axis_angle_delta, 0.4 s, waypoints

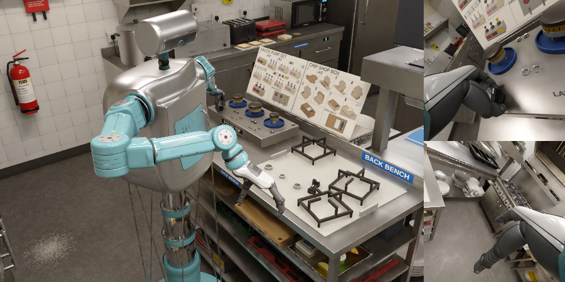R 491 -283 319, 0 0 -100, 100 0 0, 96, tips 15 -12 123, 21 106 124, 4 106 125. L -158 761 85, 2 1 -100, 1 -100 -1, 37, tips 15 -20 124, 22 -73 125, 4 -72 124. Base. Camera 817 -1127 1006, -43 77 -47, 89 46 -5

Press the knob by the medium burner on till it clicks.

right position: 0.0 0.0 0.0
left position: 0.0 0.7 3.0; rotation: -0.55 0.73 0.40 0.8; gripper: 4.0; thumb: 0.1 0.2 0.0; index: 0.0 0.0 0.0; middle: 0.0 -0.2 0.0
